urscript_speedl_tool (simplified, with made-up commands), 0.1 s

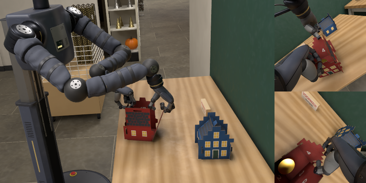R 53 626 1206, -34 94 -4, 93 35 11, 23, tips 16 20 107, 16 73 107, 7 43 74, -10 40 66, -22 39 59. L -88 625 1249, 12 98 -13, -98 14 11, 0, tips 17 -40 106, 19 -53 108, 7 -45 63, -10 -43 56, -22 -42 51. Base. Camera 1555, -3 39 92, 100 7 0

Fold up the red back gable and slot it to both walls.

right: speedl(in_tool([0.011, -0.048, 0.002, 0.00, 0.00, 0.00]), a=5)
right: rq_move(193)
right: set_thumb([0.000, 0.000, 0.000])
right: set_index([0.000, 0.000, 0.000])
right: set_middle([0.000, 0.000, 0.000])
right: set_ring([0.000, 0.000, 0.000])
right: set_little([0.000, 0.000, 0.000])
left: speedl(in_tool([0.004, -0.019, -0.007, 0.00, 0.00, 0.00]), a=5)
left: rq_move(254)
left: set_thumb([0.000, 0.000, 0.000])
left: set_index([0.000, 0.000, 0.000])
left: set_middle([0.000, 0.000, 0.000])
left: set_ring([0.000, 0.000, 0.000])
left: set_little([0.000, 0.000, 0.000])
set_base([0.000, 0.000, 0.00])
